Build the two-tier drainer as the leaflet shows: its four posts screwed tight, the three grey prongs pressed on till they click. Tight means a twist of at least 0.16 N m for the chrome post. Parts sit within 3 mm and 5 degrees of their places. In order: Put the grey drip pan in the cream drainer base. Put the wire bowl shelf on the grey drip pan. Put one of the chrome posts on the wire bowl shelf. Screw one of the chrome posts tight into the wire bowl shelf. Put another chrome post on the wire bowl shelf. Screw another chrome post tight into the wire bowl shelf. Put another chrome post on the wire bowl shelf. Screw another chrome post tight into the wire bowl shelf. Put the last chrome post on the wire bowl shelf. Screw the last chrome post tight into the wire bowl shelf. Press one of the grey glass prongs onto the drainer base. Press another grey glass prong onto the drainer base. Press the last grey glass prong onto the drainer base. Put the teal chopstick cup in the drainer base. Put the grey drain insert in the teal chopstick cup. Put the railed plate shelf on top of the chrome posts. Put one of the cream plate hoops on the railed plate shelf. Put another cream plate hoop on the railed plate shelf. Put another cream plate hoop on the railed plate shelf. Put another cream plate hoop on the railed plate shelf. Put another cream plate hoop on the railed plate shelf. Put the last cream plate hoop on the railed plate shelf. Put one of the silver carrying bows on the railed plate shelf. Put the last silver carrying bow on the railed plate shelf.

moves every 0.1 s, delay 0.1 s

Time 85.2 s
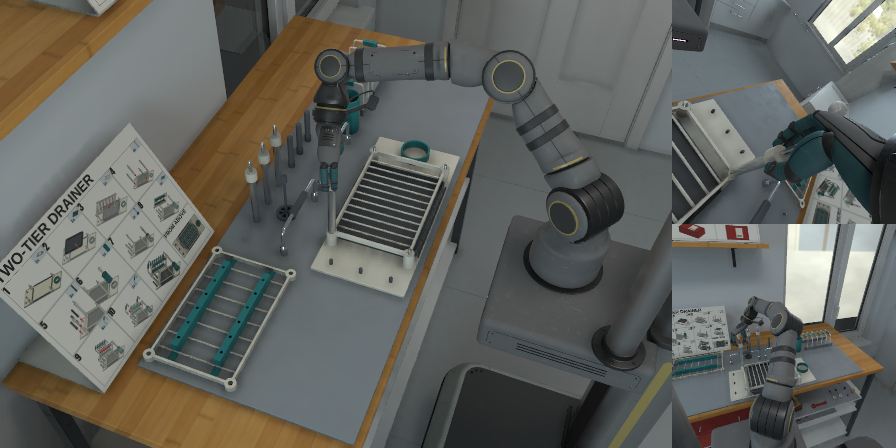C548 R497737492500600500483500401020t513520605i520553606m506553606e574683501

Rt501520494i498492496m499491496
Ri499490496
Rm500490496
R500499500500506500500
R500499500500518500500i498491497
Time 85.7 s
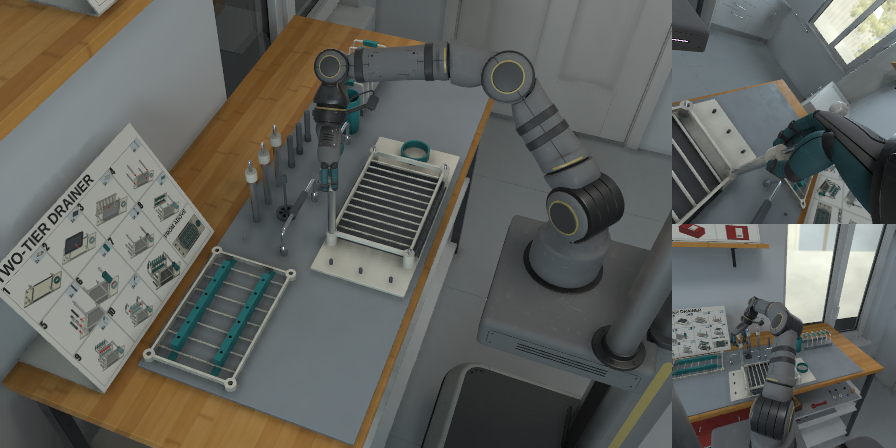C548 R497737492500600500484500401016t513524604i521552605m505553605e574683501

R500499500500535500500
R500499500500552500500
R500499500500565501500
R500499500500573501500
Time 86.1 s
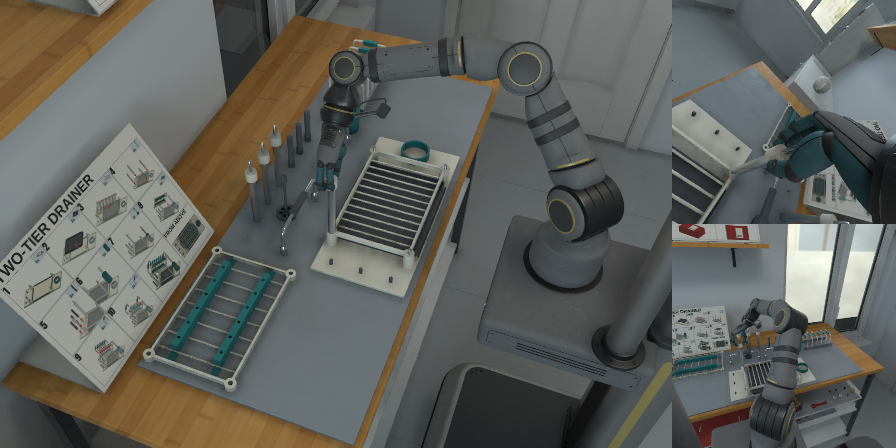C548 R497737492501600501450501413017t513523604i520552605m505553605e580677500

R501500501500575501500
R501500501500575500500
R501500502500570501500
R501499502500563501500
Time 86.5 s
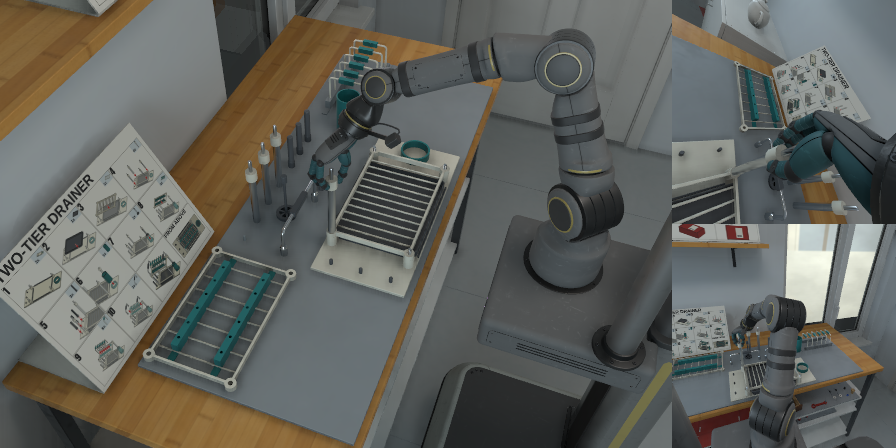C548 R497737492502600501404502473016t512524604i520552605m505553605e591664485

R501499501500554502500
R501499501500548502500
R501499500500546501500
R501499500501548501500
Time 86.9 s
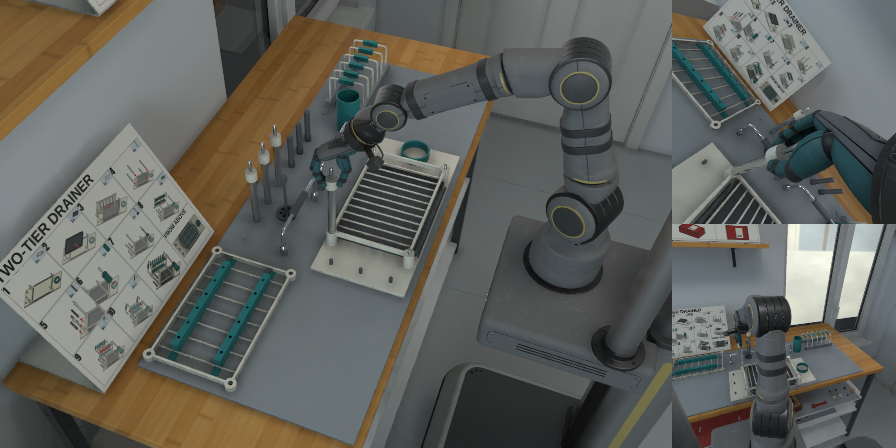C548 R497737492501600500405501530016t512524604i520553605m505554605e592659471

R501499501501554500500
R500499501502562500500
R500499501502570500500t503516495m499488496
R500499501503575500500
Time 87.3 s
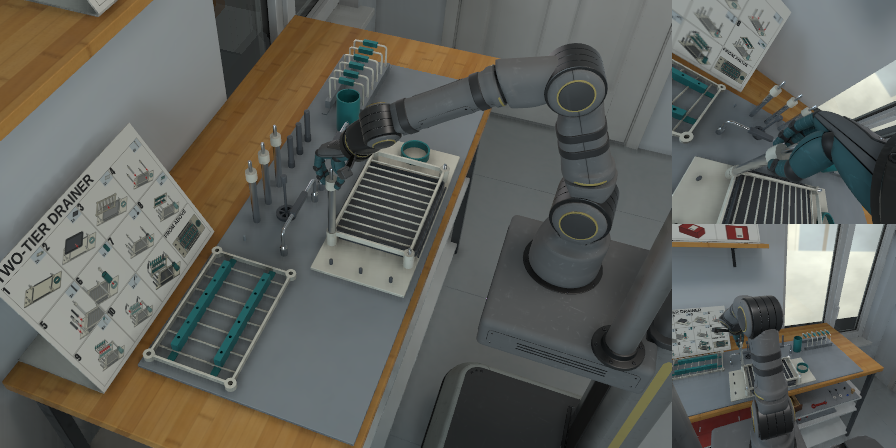C548 R497737492501600498429502570016t512525604i521553605m505555605e589660467

R501499501503578500500
R501499501503578500500
R501499500502574499500t501510498i499494499m500495498e444538502
R501499500502564499500t500501500i500499500m501500500
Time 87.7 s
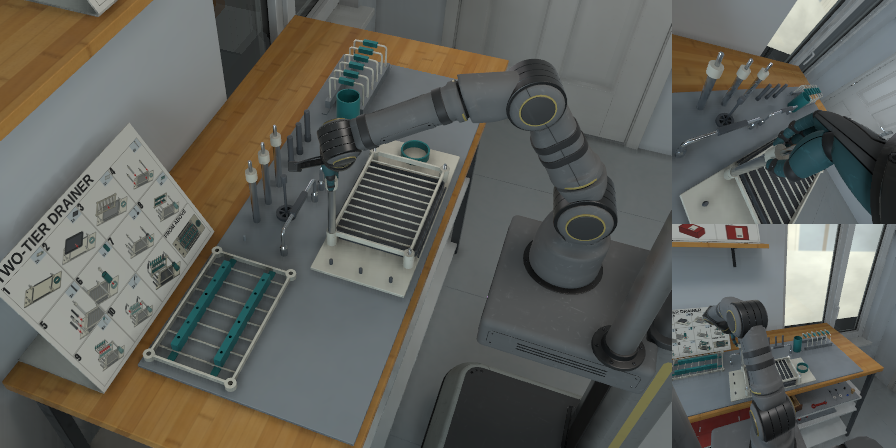C548 R497737492499600499509501600016t514524604i520553605m504553605e575666467

R501499500501549499500t499500500i500501500m500502500
R501500500501531499500t500499500i500502500m500502500
R501500500500510500500i500503500m499502500
R501500500500488500500t501498500i500503500m500503500
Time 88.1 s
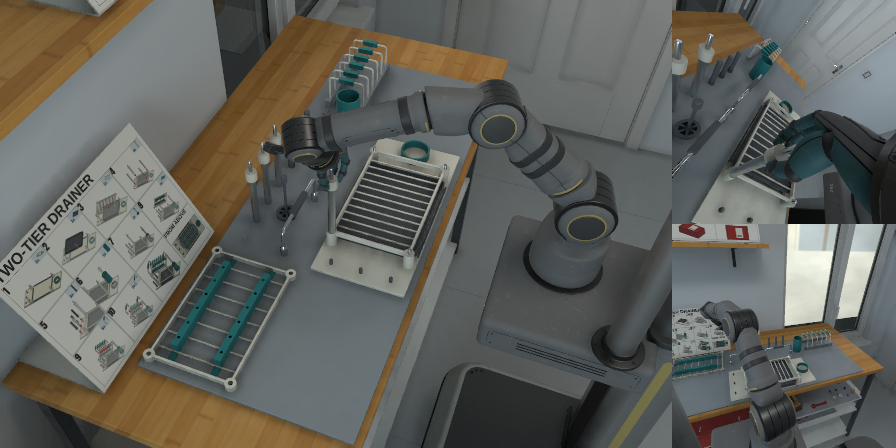C548 R497737492500600500556500583021t513522605i521555605m505556605e562676467

R501500500500467500500t500495500i500505500m500505500
R501499501500448500500m501504500
R500499500500435500500t500497500
R501499500500427500500i499501500
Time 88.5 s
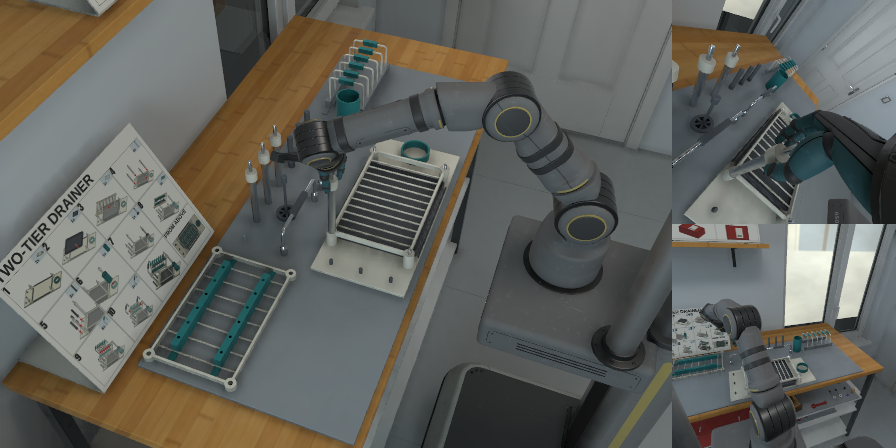C548 R497737492500600500527500596030t513518605i521560605m505560606e567672467

R501499500500424500500
R501499500500423500500
R501499500501426500500
R501499500501432500500
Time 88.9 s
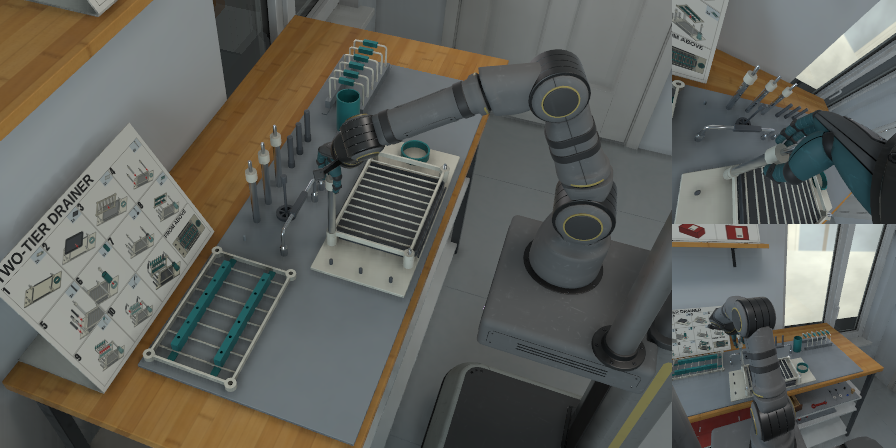C548 R497737492501600499451501587031t513517605i520560605m505561606e583662467

R501499501501440501500
R500498502500448501500
R499498503500453502500
R499498503500454501500
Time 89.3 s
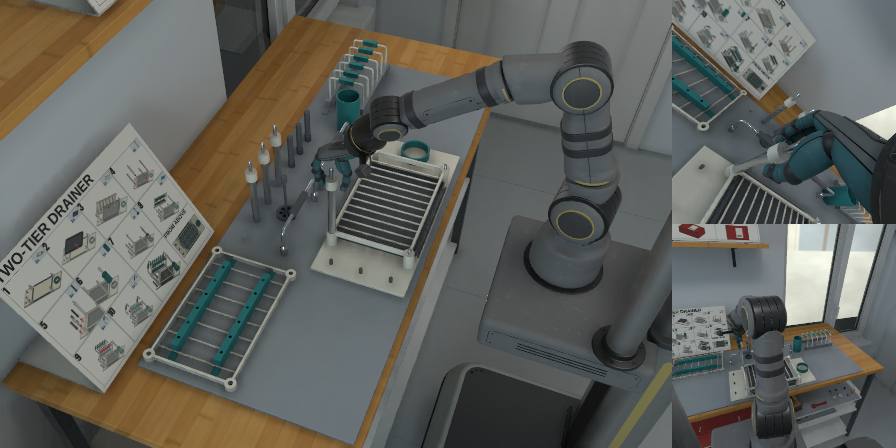C548 R498738492502600500412502547031t513517605i520560605m505561606e592659468

R498499502500451501500e501506531
R498499502499443501500
R498498501498435501500
R498496501497428501500
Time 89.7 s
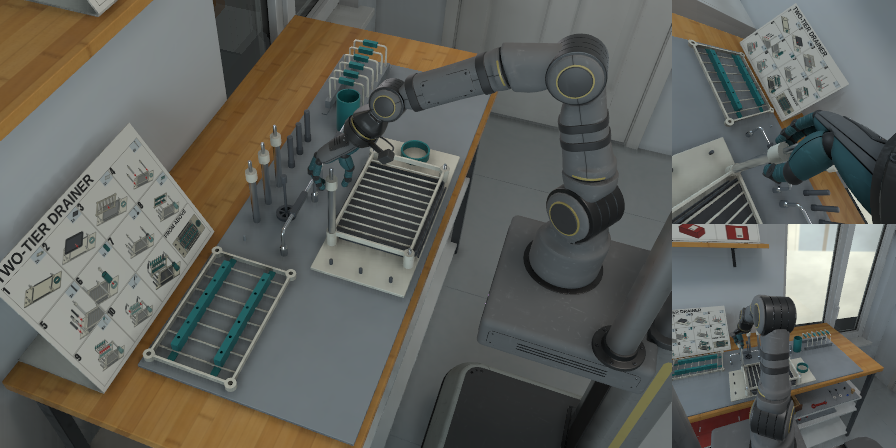C548 R498738492503600502400503491031t513517605i520560605m505561606e592660475

R498496501497424502500
R499497502498423501500
R500499503498427501500t500506500i500495500m500494500
R501500503498436500500
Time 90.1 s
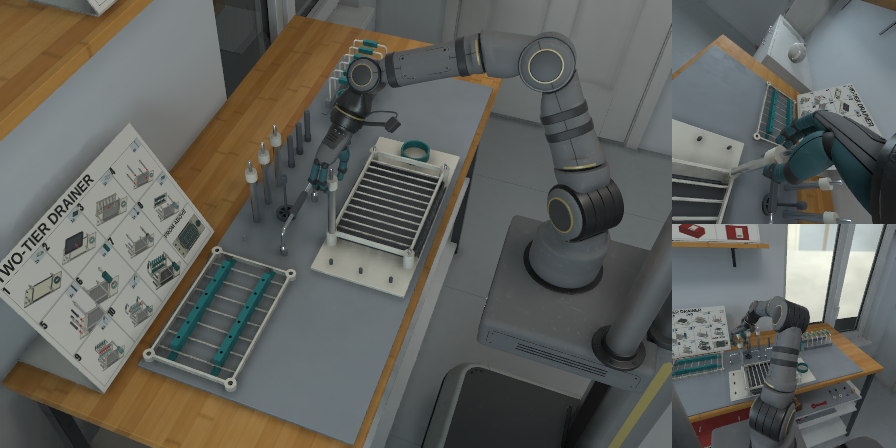C548 R497737492500600502435501424030t513517605i520560605m505560606e587670493

R501501502499450499500t499506500i500494500m500494500
R501501501499469499500t499501500i500494500m500494500
Ri500494500m500494500
R501501501t500506498i500498499m500498498
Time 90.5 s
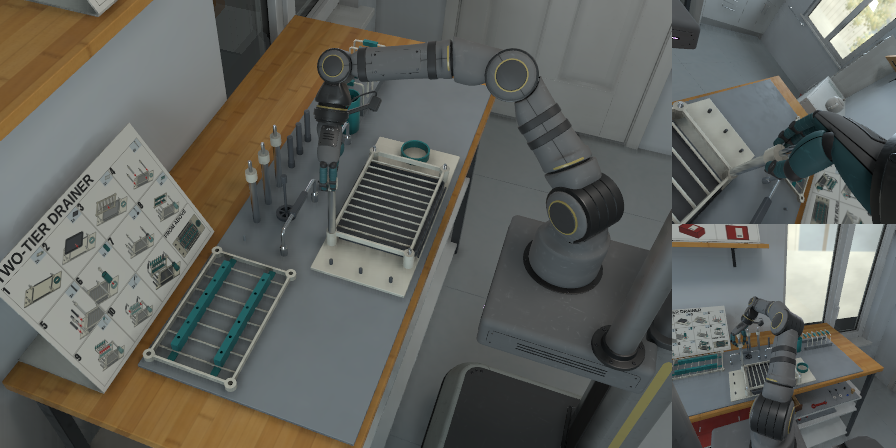C548 R497737492499600501478500402020t513522605i520554606m505554606e575682501

Rt501515496i499496498m500496497
Rt502521493i499493497m500493496
Rt502521493i499491497m500491496
Rt501519494
hold
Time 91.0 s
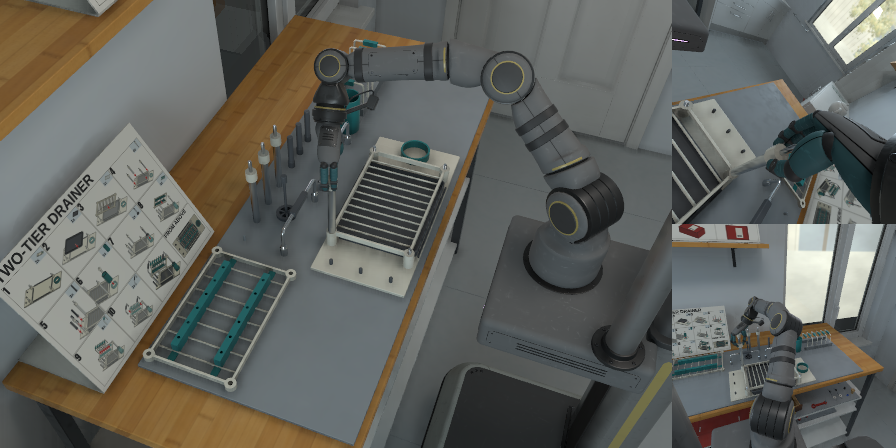C548 R497737492500600500483500401017t513524604i520554605m505554605e574683501

R501499500500504500500t502525490i498488496m499488495
R501499500500514500500t503528488i497486495m499486494
R501499500500524500500t503529488
R501499500500529500500t503526489m500487494
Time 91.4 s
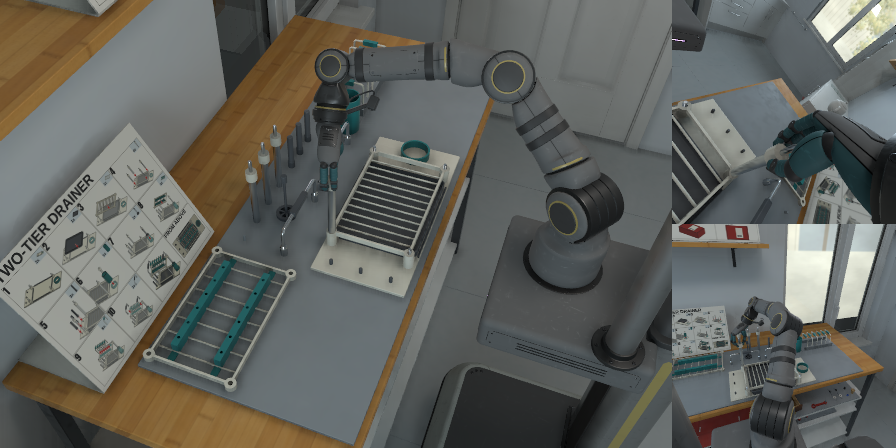C548 R497737492500600500480500402016t513525604i521553605m505553605e575682501

R500499500500531500500t504527489m500486494
R500500500500530500500t505529488i498486495
R500500500500529500500
R501500500500529500500
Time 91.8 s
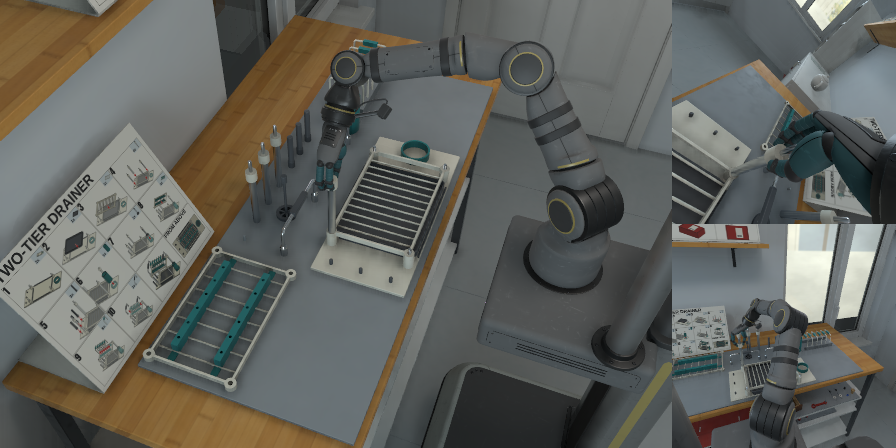C548 R497737492500600500451500413016t512524604i520553605m506553605e581676499

R501500500500528500500
R501499500500528500500
R501500500500528500500
R500500500500528500500
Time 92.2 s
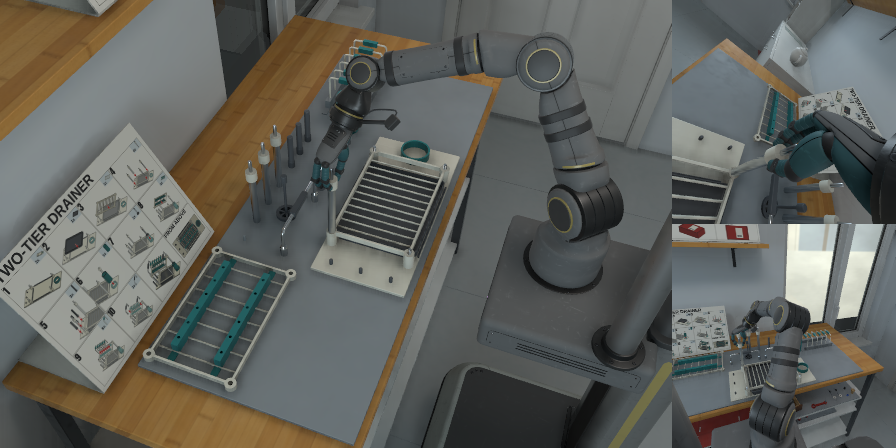C548 R497737492500600500428500431016t512525604i520553605m506553605e587670494

R500500500500528500500
R500499500500528500500
R500499500500528500500t507529488m499485493
R500499500501528500500
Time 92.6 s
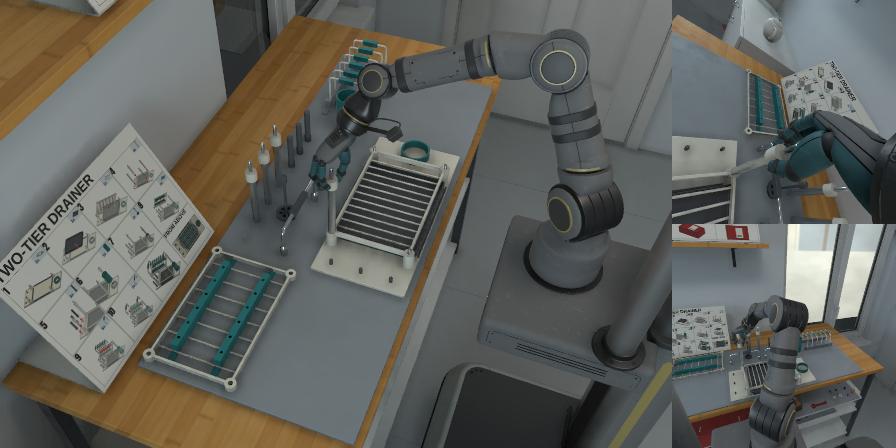C548 R497737492500600500411500454016t511525604i520553605m506554605e590665487

R500499500501528500500
R500499501500528501500t509529487
R501499501500528501500
R501499501500528501500
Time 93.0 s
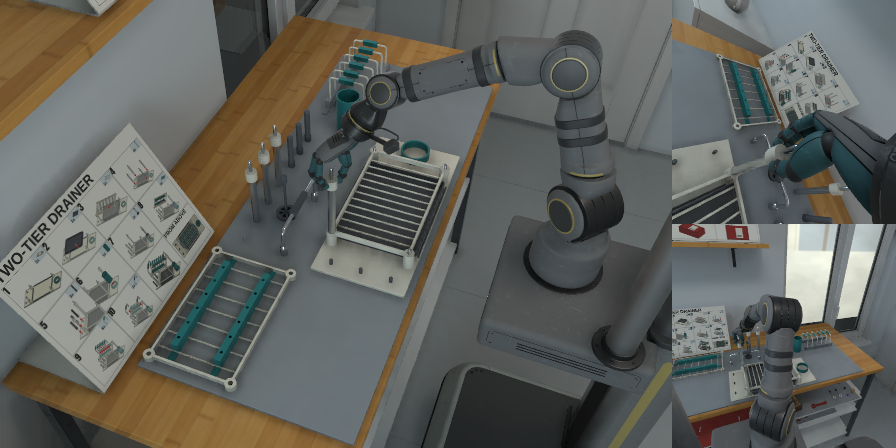C548 R497737492500600500402501482016t510525604i521552605m506554605e592662480

R500499501500524500500
R500500501500498500500t511529487m498483492
hold
hold
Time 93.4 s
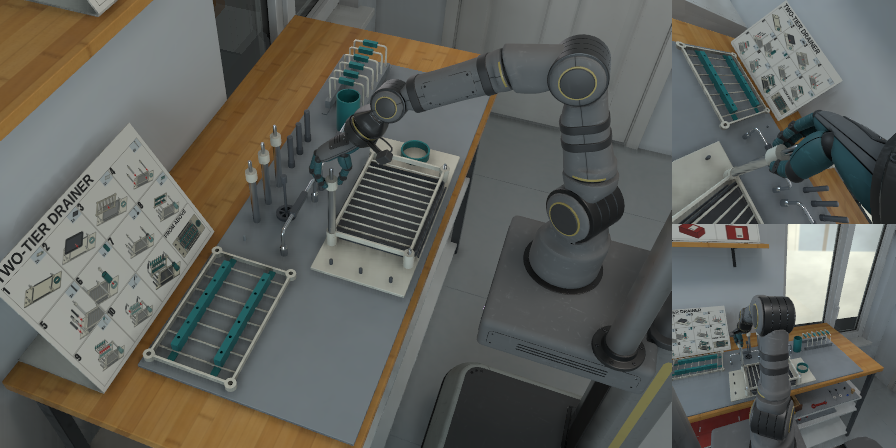C548 R497737492500600500400500504015t509525604i521552605m507555606e593660474

Rt512529487
hold
R500500501500501500500
R500499501499507500500
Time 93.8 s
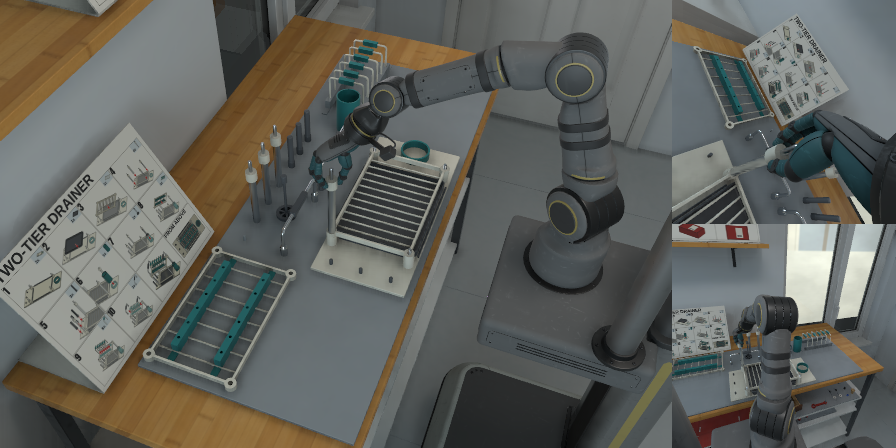C548 R497737492500600500400500494016t511525604i521552605m507554605e592661476

R501499501499515500500
R501499501499522500500t512529486i497486494
R501499501500525500500m497483492
R500499501500521500500
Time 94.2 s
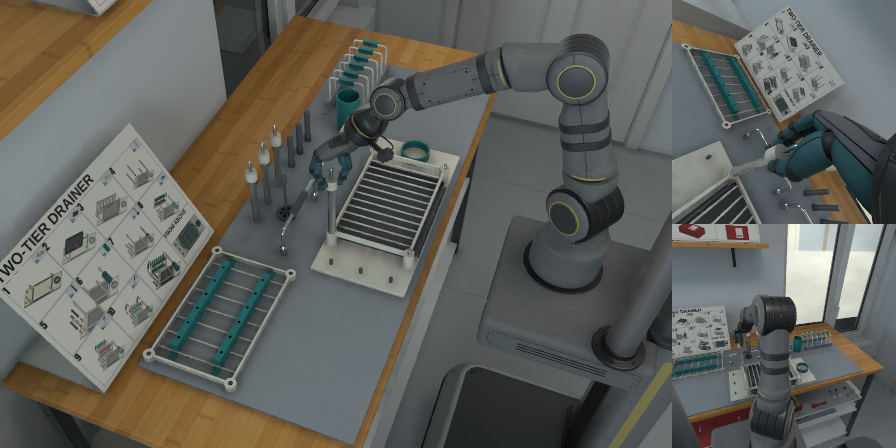C548 R497737492500600500400500505016t511525604i521552605m507554605e593660474

Rt513529487
hold
hold
hold
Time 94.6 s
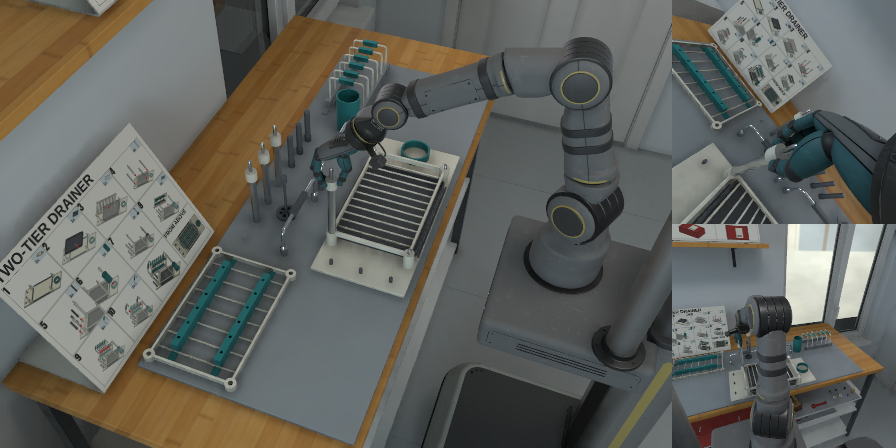C548 R497737492500600500402500522015t511525604i522552605m505554605e593660471

Rt514529486i495485494
hold
hold
Rt511526489i497487495m500486494
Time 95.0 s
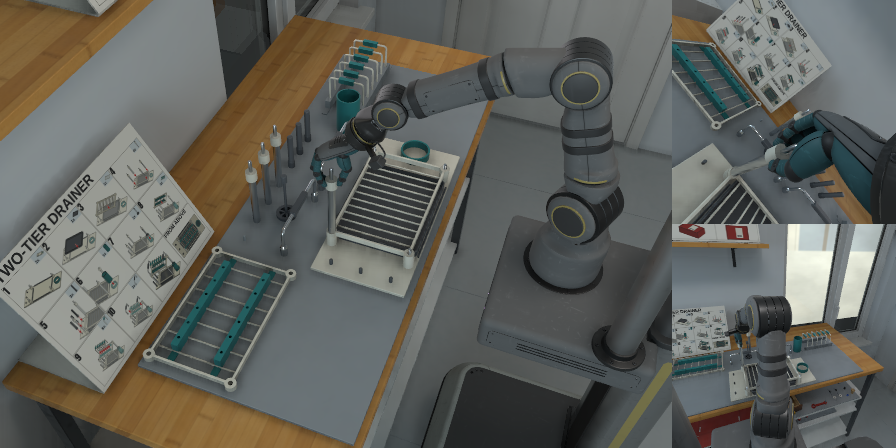C548 R497737492500600500402500522015t511525604i521552605m505554605e593660471

Rt506511497i499494498m500494498
Rt500499500i501500500m500501500
Ri500501500
Rt501499500i500502500m500502500
Rt501499500i499502500m500502500
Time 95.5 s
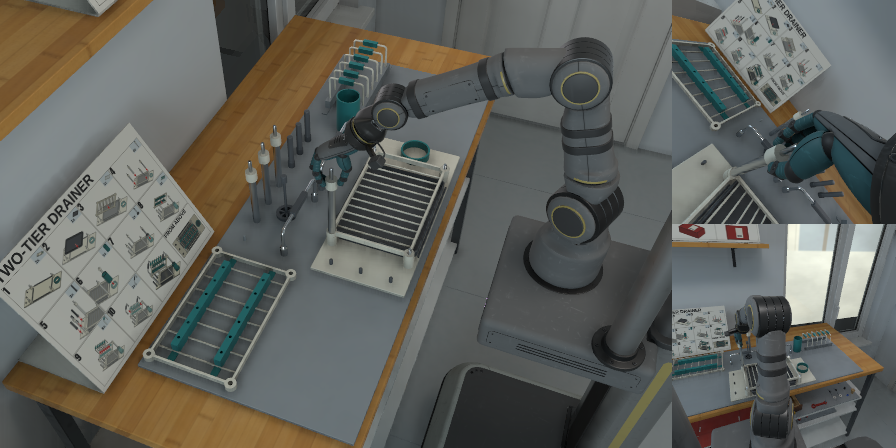C548 R497737492500600500403500523020t510523604i521554605m505555606e593660471

Rt501496500i500504500m500504500
Rt501492500i500509500m500506500
Rt501494500i500507500
Rt501497500i500503500m501503500
hold
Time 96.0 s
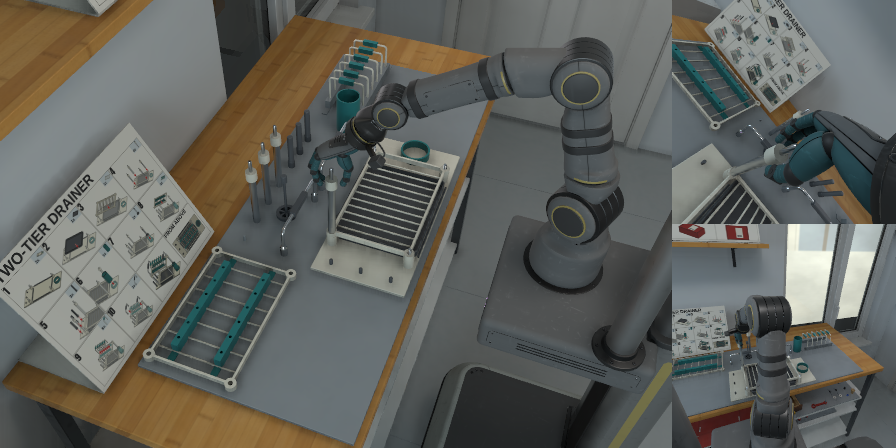C548 R497737492500600500403500523033t512517604i521562605m505561606e593660471

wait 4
R501501500
hold
hold
R500500501
hold
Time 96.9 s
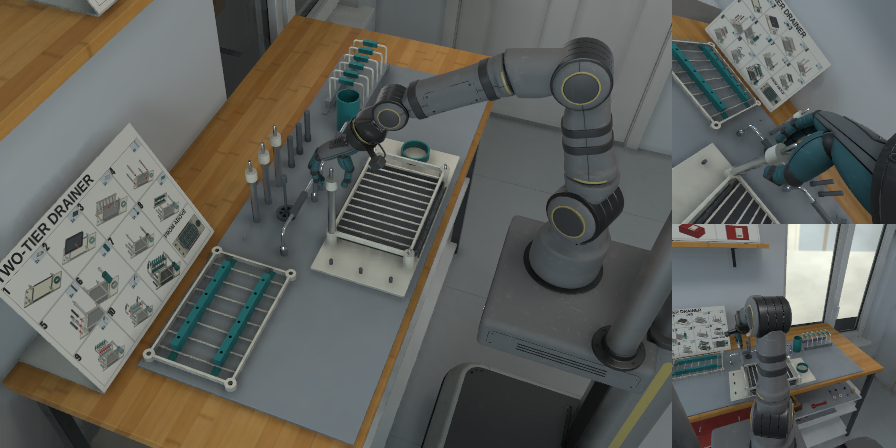C548 R497737492500600500403500523034t512516604i521562605m506562606e593659471

hold
R500485501t501499500i499501500m500501499
R499471501
R497458501i500501500m500501500
R493454503500501500500
R482461508500502500500
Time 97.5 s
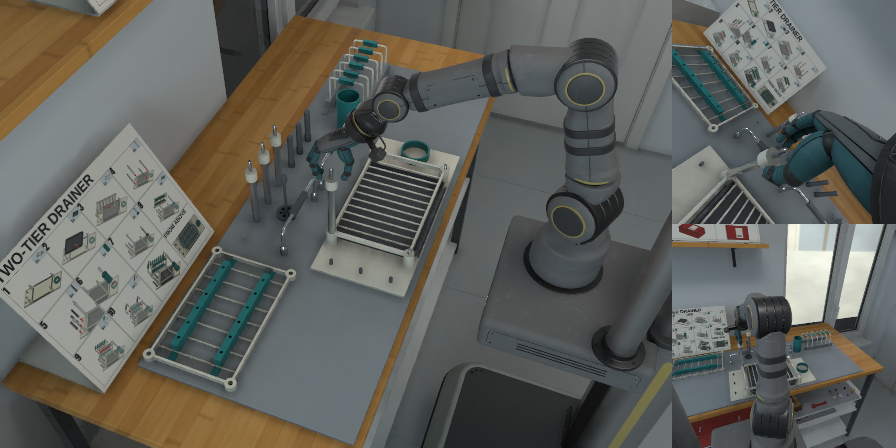C548 R497733492500600500403500523035t513515604i520563605m506563605e594659469

R469473514500503500500
R454489521500505500500
R443500526500506500500
R436508528500506500500
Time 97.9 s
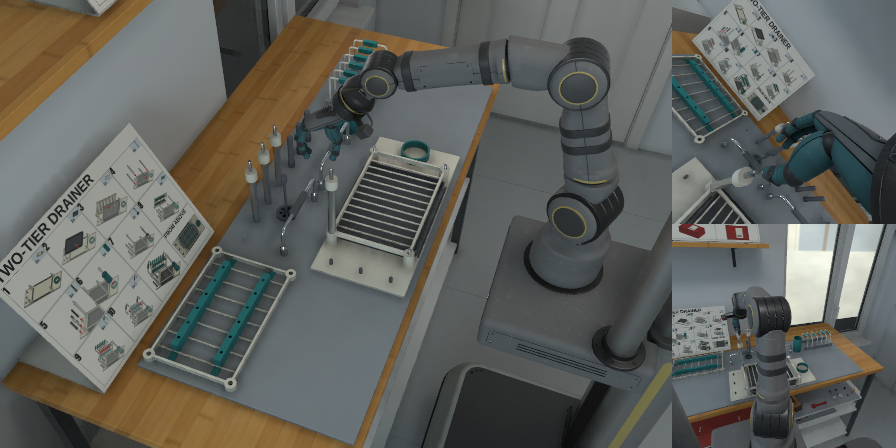C548 R490721495500600500403500525036t513515604i520563605m506563605e590660473

R434511529500506500500
R435513528501506501500
R440514526501506501500
R451517521501505501500
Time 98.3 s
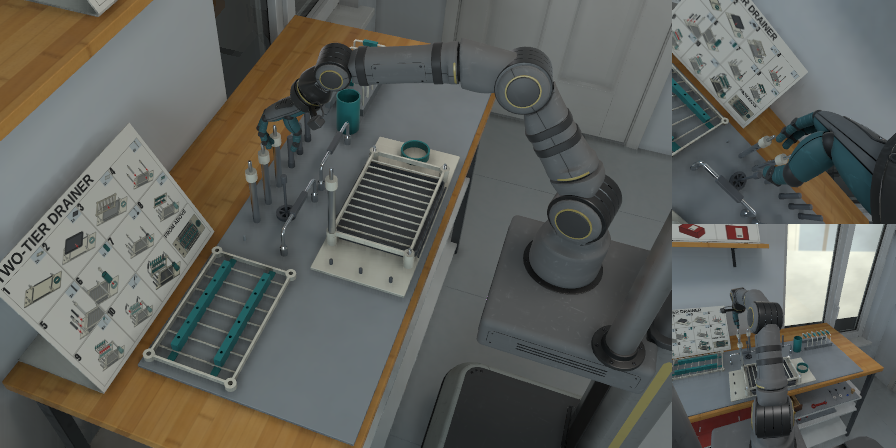C548 R470723504501600499405501531036t513515604i520563605m506563605e572671481

R464521516501504501500
R477525511
R486528507
R493527504
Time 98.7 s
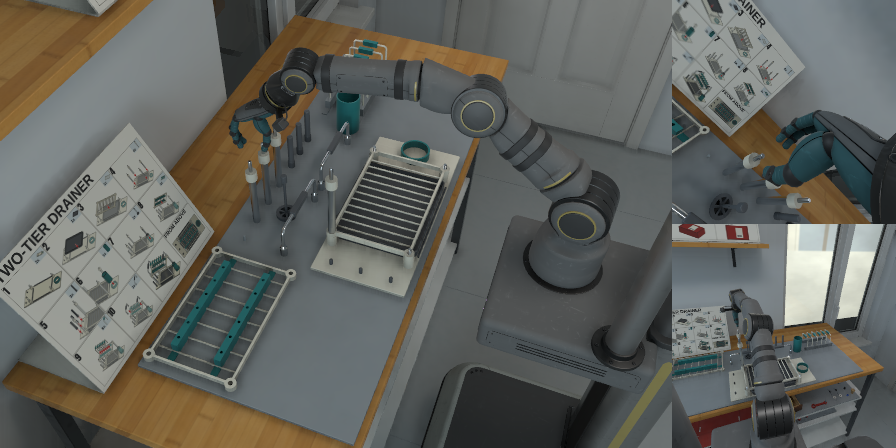C548 R458728509501600500406501535036t513515604i520563605m506563605e559686483

R497524502
R499517501
hold
hold
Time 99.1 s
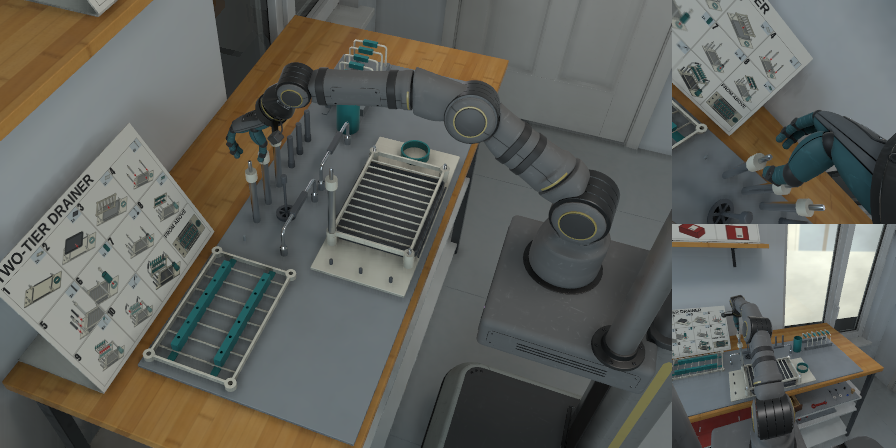C548 R456737510500600500407500536036t513515604i520563605m506563605e557688484

hold
hold
hold
R500508500
R500516500499501500500
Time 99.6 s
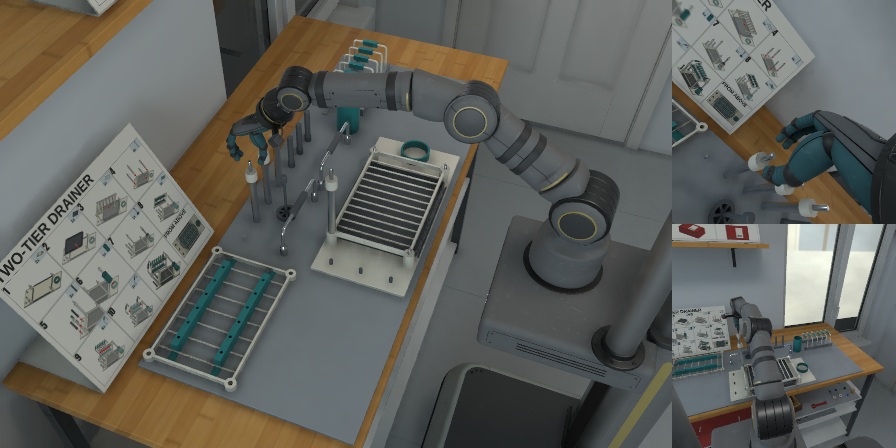C548 R456738510500600500407500536036t513515604i520563605m506563605e557688484

R500524499
R501526500
R501524500500500500500
R501521500
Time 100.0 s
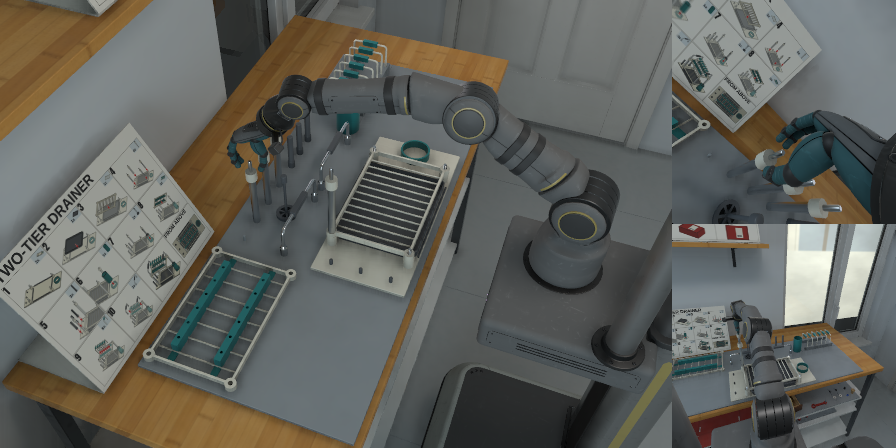C548 R455743510500600500407500537036t513515604i520563605m506563605e557689484

R501515500
hold
hold
Rt500503500i500497500m500497500
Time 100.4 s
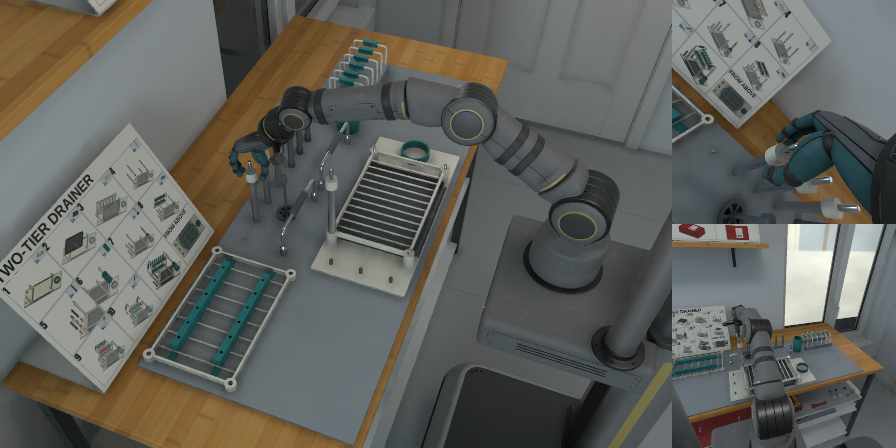C548 R456749510500600500407500537036t513515604i520563605m506563605e556690484

Rt500505500i500495500m500495500
Ri500495500m500495500
Rt500504500i500495500m500494500
Rt500504500i500495500m500494500
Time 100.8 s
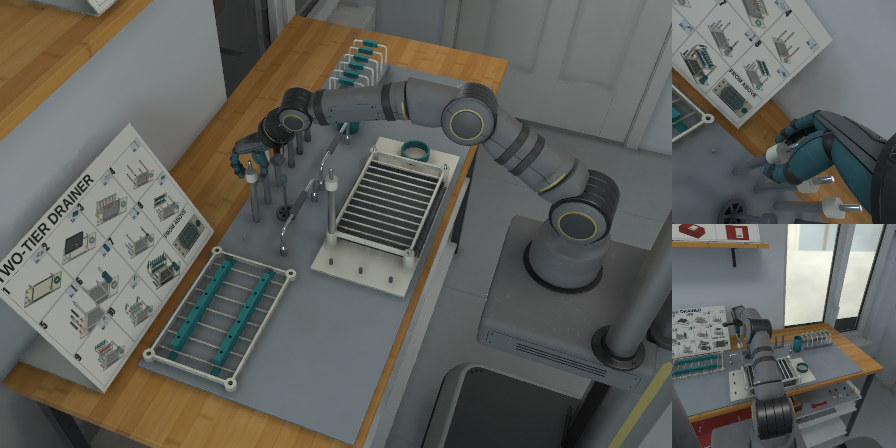C548 R456749510500600500407500537028t513519604i520559605m506559605e556690484

Rt500504500i500495500m500494500
Rt500504500i500495500m500494500
Rt499499500i500495500m500499500
Rt500504499i499498499m500497498
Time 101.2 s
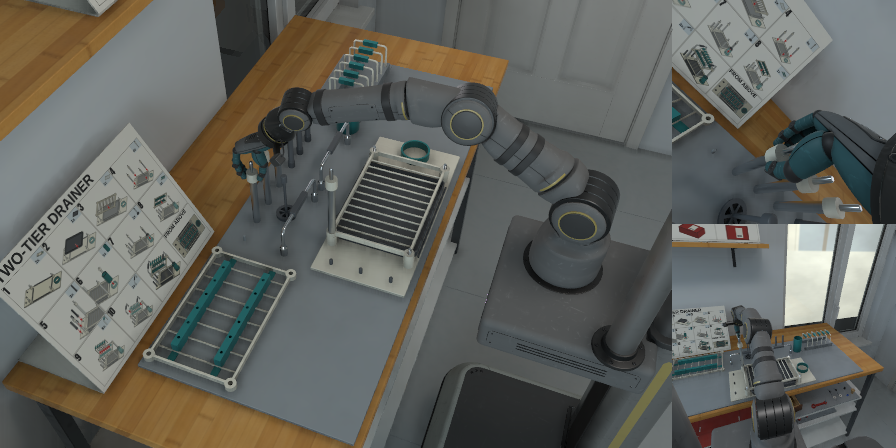C548 R456749510500600500407500537020t513521605i520554606m506554606e556690484

Rt501513497i499496498m499495497
Rt502519495i499494498m499492497
Rt501515496i499495499m500494498
Ri499494498m500493497
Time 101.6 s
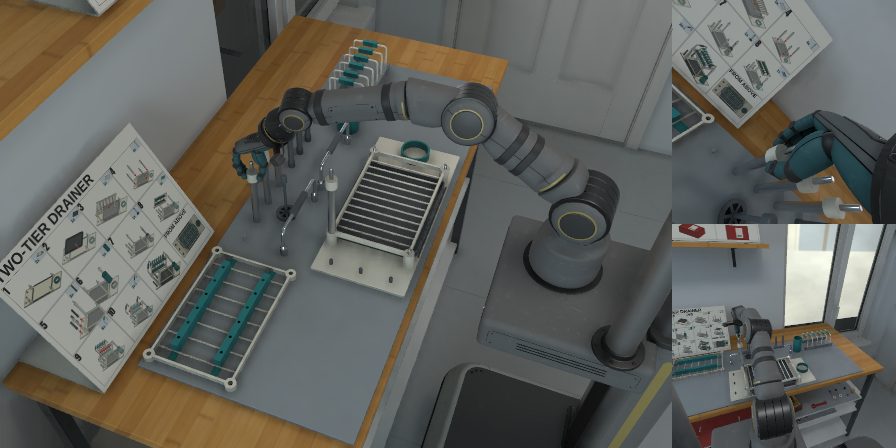C548 R456749510500600500407500537017t513523604i520553605m505553605e556690484

Rm500492497
hold
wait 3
R500499501
hold
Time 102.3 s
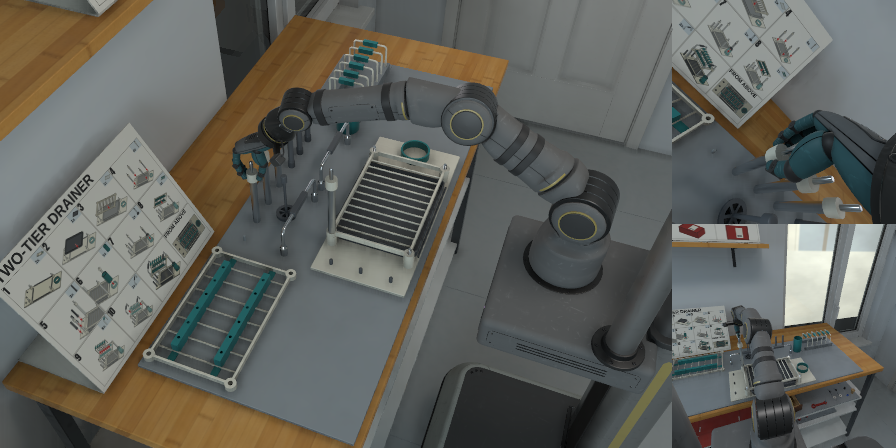C548 R456749510500600500407500537017t513523604i520553605m506553605e556690484

hold
hold
hold
R500483500
R500466500
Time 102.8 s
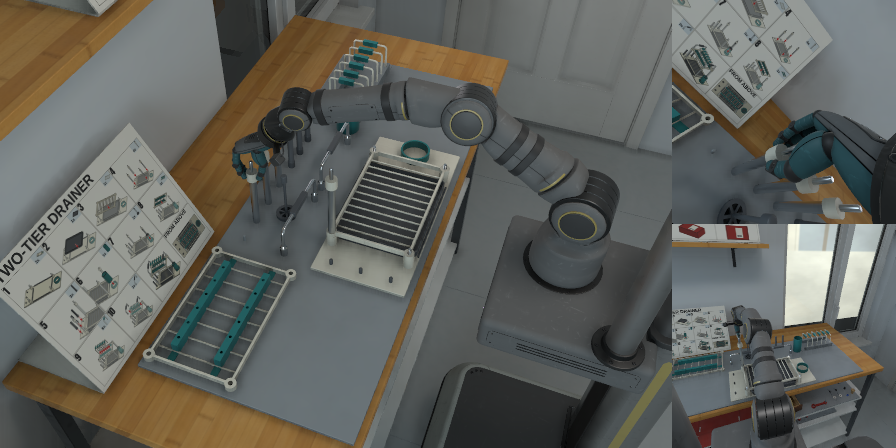C548 R456749510500600500407500537017t513523604i520553605m506553605e556690484

R500446500
R501435501
R504430503t501515495i499493498
R509433506t501517495i498492498m499491497
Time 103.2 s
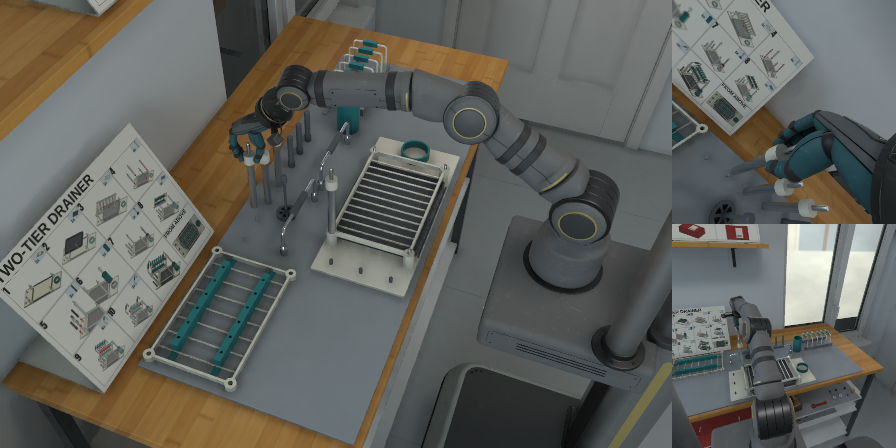C548 R455734510500600500407500537017t513523604i520553605m506553605e557688483

R519444512t501519494i498491497m499490496
R529458519
R542474529
R552486535e548460515
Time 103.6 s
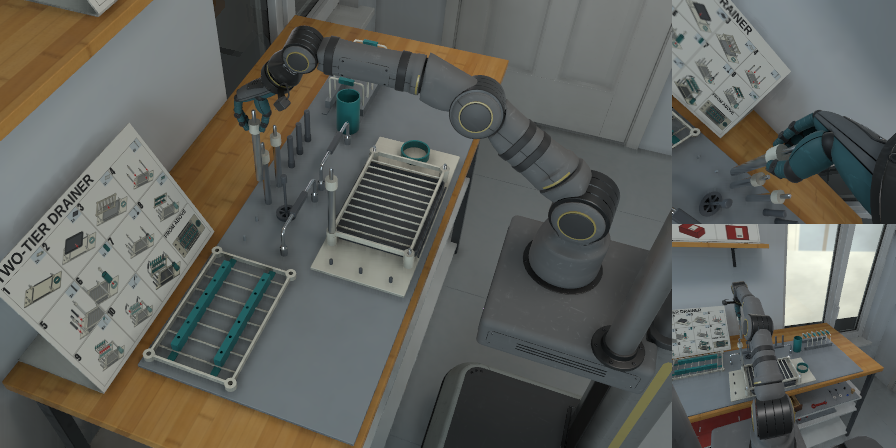C548 R459719513500600500407500537017t513523604i520552605m505553606e559685484

R560495540
R563499541
R565501542
R565501543
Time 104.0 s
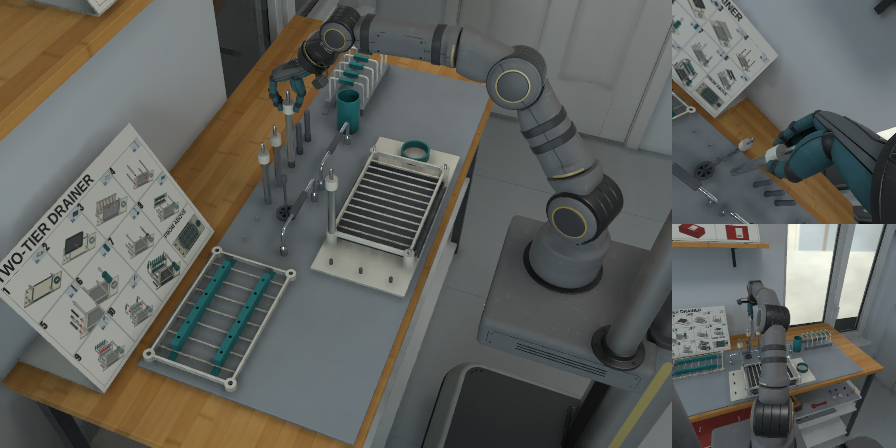C548 R478716525500600500407500537017t513523604i520552605m505553606e574673488

R565502543
R564502543
R564502543
R563502543
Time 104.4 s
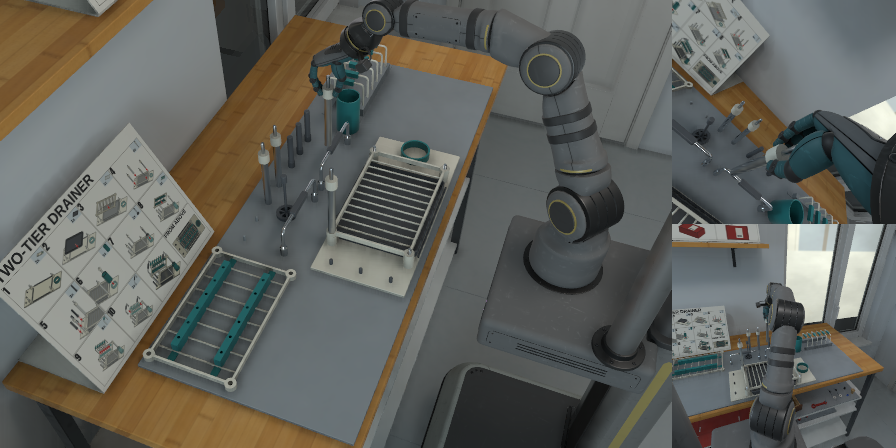C548 R497717538500600500407500536017t513523604i520552605m505553606e587667489

R560503540
R554504536
R543507528
R531511521
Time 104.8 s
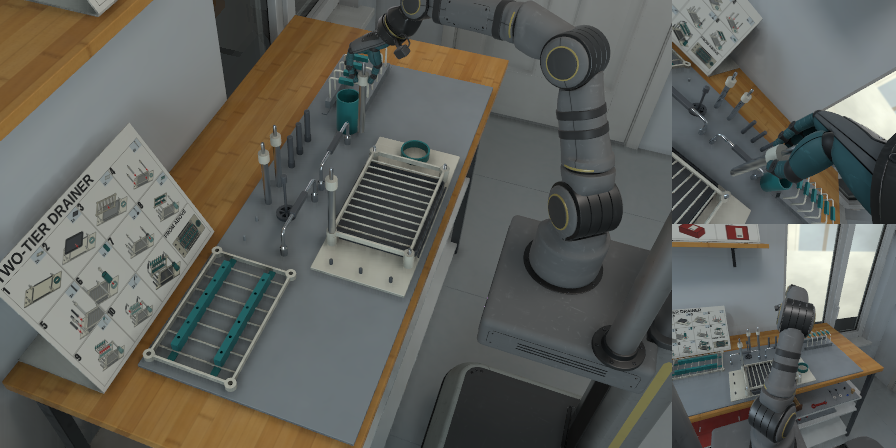C548 R515718550500600500407500536017t513523604i520552605m505553606e596665489

R520517514
R512522509
R506526505
R503528502
